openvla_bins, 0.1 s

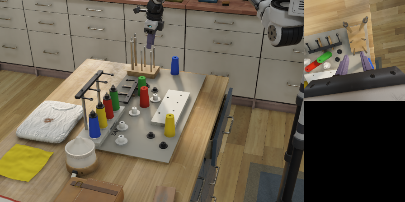R -6 -250 1800, -12 82 55, 27 -51 82, 34. Base. Camera 897, -1 -85 -52

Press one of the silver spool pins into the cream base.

123 130 130 128 140 136 79 128 128 128
